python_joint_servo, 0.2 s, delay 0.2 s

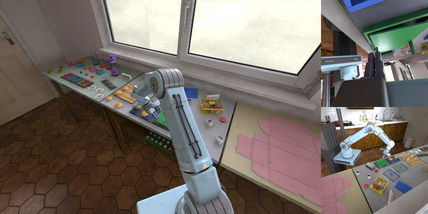R joints -1 49 12 86 -57 93 -41, 564 6 860, -39 -43 -82, 65 -75 8, 2. Torso joints 467. Base. Head -18 42. Camera 19 159 1462, 71 -23 -67, -31 -95 0
arm.servo_j([-0.025, 0.859, 0.207, 1.506, -1.001, 1.628, -0.713])
arm.gripper.move(0.002)
torso.move(0.467)
base.move(0.000, 0.000, 0.000)
head.move(-0.314, 0.732)

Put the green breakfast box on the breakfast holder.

arm.servo_j([-0.053, 0.885, 0.188, 1.484, -1.024, 1.679, -0.729])
arm.gripper.move(0.000)
